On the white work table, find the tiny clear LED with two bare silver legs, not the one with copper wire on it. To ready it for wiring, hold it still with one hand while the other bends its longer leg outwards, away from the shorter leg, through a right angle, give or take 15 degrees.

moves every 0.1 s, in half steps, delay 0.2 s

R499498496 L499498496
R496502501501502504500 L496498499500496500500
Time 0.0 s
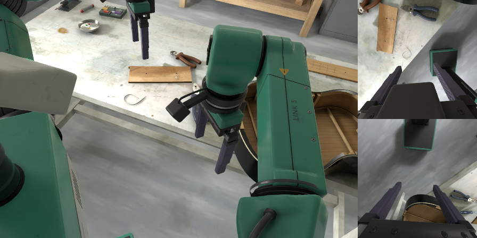C549 R519614327500600500462500592080e517567256 L477614415500600500538500408080e408567389

R495504508505506507500 L490498502500488500490
R487512524508514516500 L482498504500474500500
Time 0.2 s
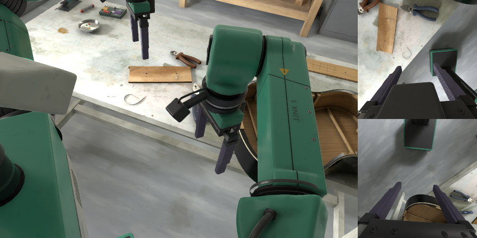C549 R519614327500600500462500593080e517567256 L477614415500600500539500408080e408567389

R480518537512522527500 L471500508500460500491
R475526549516530539500 L462502514502446499500
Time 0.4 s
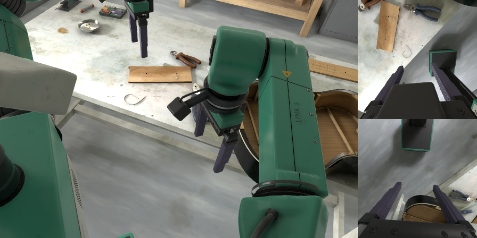C549 R519615329496600502465497594080e517568256 L476614415500600500544500410070e408567389

R473528559520534544500 L457504516502436499490
R470528564524536547500 L453508517501430502500e478486476
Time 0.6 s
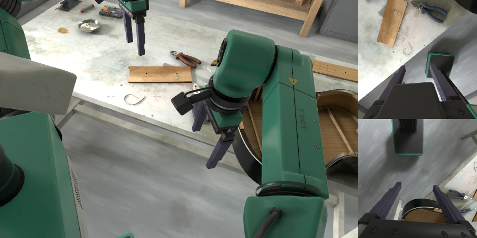C549 R516617334485599507475489596080e519571258 L473614417500600500559499419061e406567388

R471528566524538549500 L453510517499430503491e482482475
R472528568522540549500 L455514516501430502500e485482476
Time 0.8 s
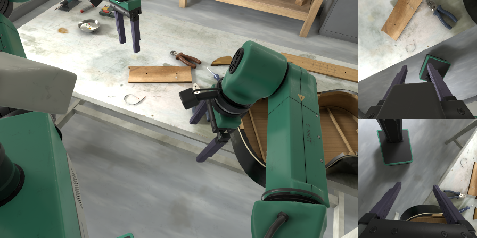C549 R513620341470594517490479597080e521576259 L468615419501600500577499436051e402567386

R472526568522540549500 L457518516500430500490e485484476
R474526569524538547500 L457522516500430500500e482500485
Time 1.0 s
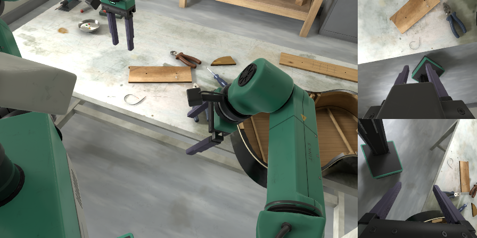C549 R510624348457585530509471595080e524583259 L463617421500600500591500459042e400565383

R476524568524538547500 L459526515500430500490e480508492
R478524568524540549500 L461532514501432502500e480512497
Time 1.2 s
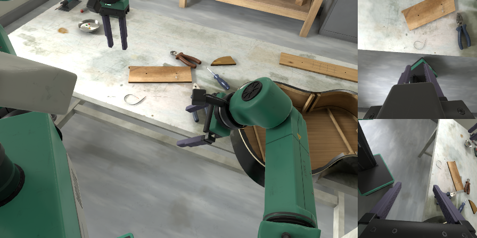C549 R507627356448574543528467590080e526589259 L459619423500600500599500484032e398563380

R480522567524540549500 L462536514501432502496e483510495
R482522566524540549500 L466542510501430502500e487506494
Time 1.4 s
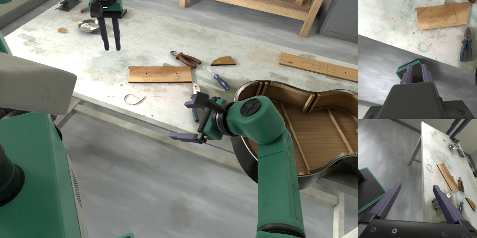C549 R505629363443561555545467583080e527597259 L454622425500600500600500510022e396564379

R482522566524538549500 L467548510501430502500e487510498
R483522564524538547500 L472554510502430499500e491506499
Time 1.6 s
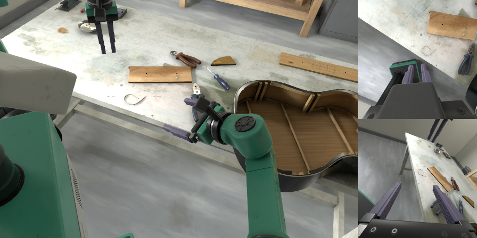C549 R503632371442545568562471573080e527606258 L450627426500600500594500535018e394565379

R485522563523538545500 L474560510502430499500
R488520555520536542500 L475564507500430500500
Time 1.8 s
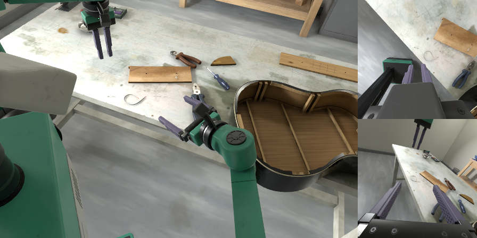C549 R501635378445529579576478561080e526616258 L447633428500600499582501558018e392566378

R491516544518530536500 L479570506500430500500
R493510532513522525500 L484576504502430499500
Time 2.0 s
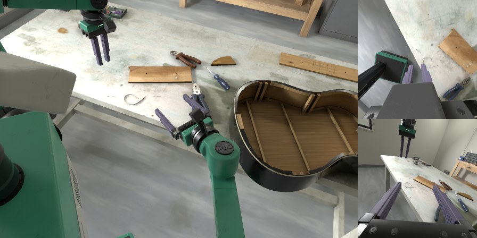C549 R500637383451518585584485552080e522626260 L445638429500600500569500573018e392566378

R494506519508514516500 L488582502502432499500
R497502510505508509500 L490576502502440499500
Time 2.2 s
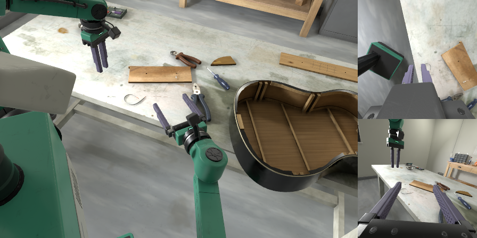C549 R499639389460505592592496540080e516636261 L443648430500600499541501591018e393565378

L494566500500450500500
L497550499500464500500
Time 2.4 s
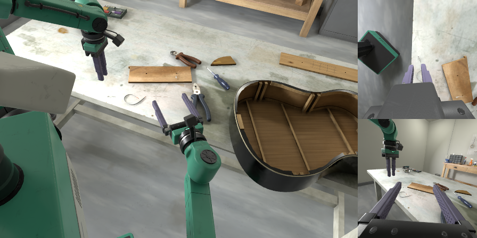C549 R498640391464501593593500536080e512641263 L441657430500600499518501598018e395565380

L499532498502478499500e521498511
L499516496502490499500e518492504
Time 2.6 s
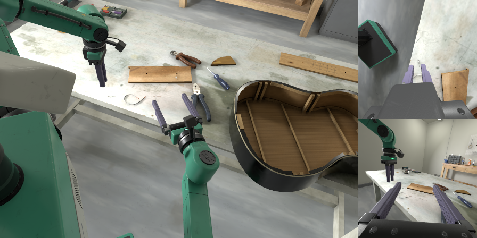C549 R498640392465500594594500535080e511642263 L441664430500600499501501600018e397566382

L499502496502496499500e509496501
hold
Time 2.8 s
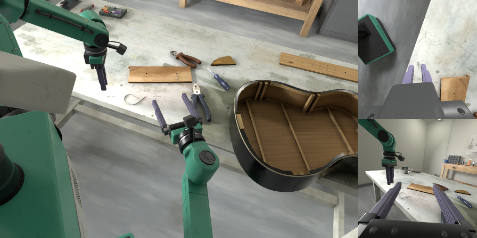C549 R498640392465500594594500535080e511642263 L441666431500600499495501600018e399566383

L499498498
hold
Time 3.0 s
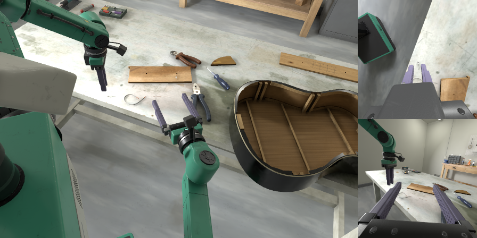C549 R499640392465500594594500535080e511642263 L441667430500600500493500600018e400565383

hold
hold
R498496494 L499496496
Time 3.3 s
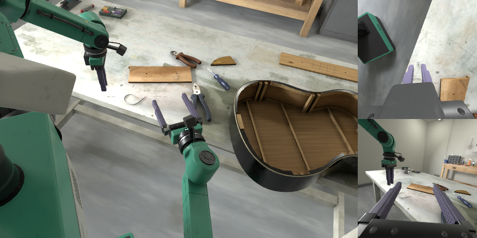C549 R498640392465500594594500535080e511642263 L441667430500600500493500600018e400565383

hold
L499496496
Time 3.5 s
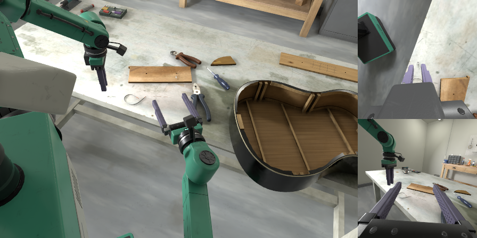C549 R498640392465500594594500535080e511642263 L441667430500600500493500600018e400565383

hold
hold
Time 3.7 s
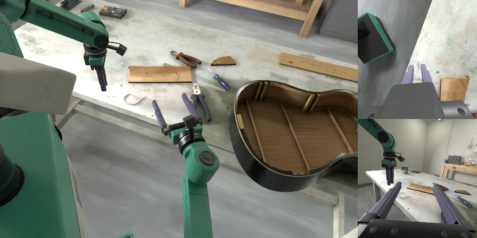C549 R498640391465500594594500535080e511642263 L441667430500600500493500600018e400565383

L499504498
L498510501
L498520501
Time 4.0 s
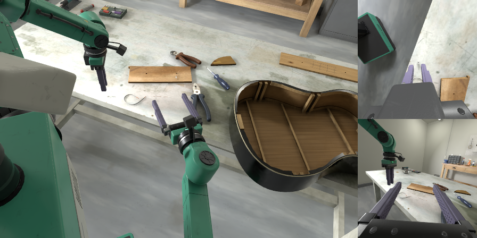C549 R498640391465500594594500535080e511642263 L441667430500600500493500600018e400565383

L498528501
L498532501
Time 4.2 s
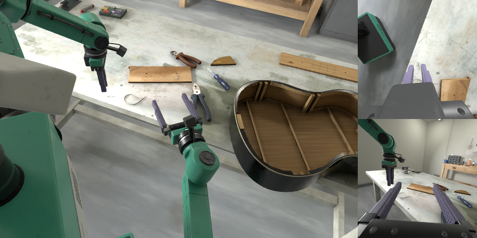C549 R498640391465500594594500535080e511642263 L441668430500600500493500600018e400565384

L498532501501502502500
L497528499
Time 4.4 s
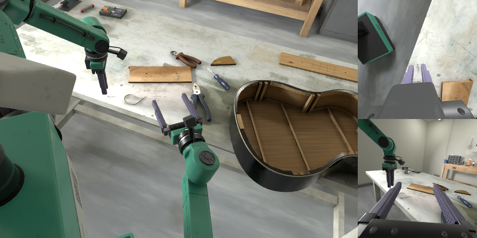C549 R498640391465500594594500535080e511642263 L441672431500600499493501600018e401567385

L499522496502500499500
L499514498
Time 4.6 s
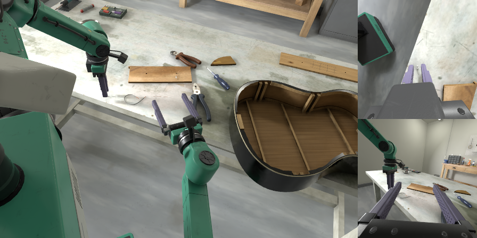C549 R498640391465500594594500535080e511642263 L441676431499600499494501600018e402568387

L499508498
hold
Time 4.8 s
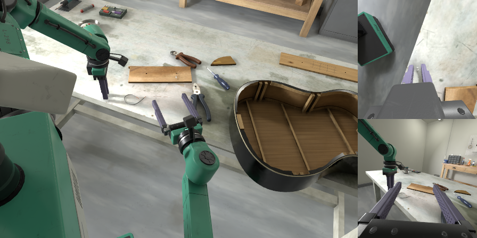C549 R498640391465500594594500535080e511642263 L441678431500600500494500600018e403569388

hold
hold
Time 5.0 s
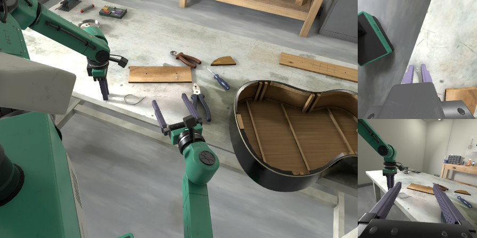C549 R498640391465500594594500535080e511642263 L441679431500600500494500600018e403570388

L499498498500500500482
hold
hold
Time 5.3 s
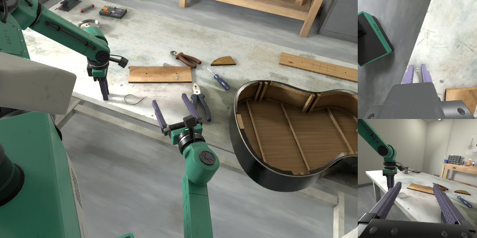C549 R498640391465500594594500535080e511642263 L441679431500600500494500600018e403570389

hold
hold
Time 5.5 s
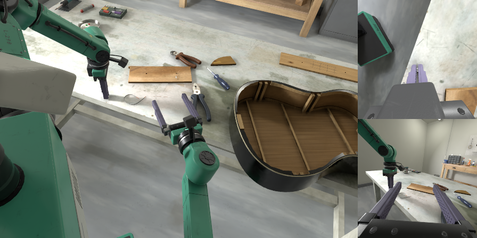C549 R498640391465500594594500535080e511642263 L441679431500600500494500600004e403570389

hold
L499486496
L501470496499502498500
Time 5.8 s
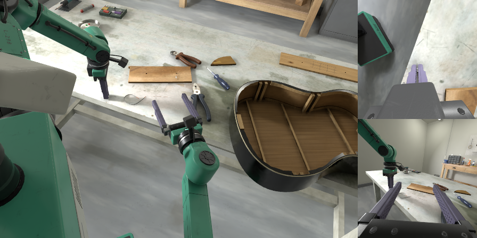C549 R498640391465500594594500535080e511642263 L441679431500600500494500600004e403570389

L507448495499508498500
L513426495500514500500
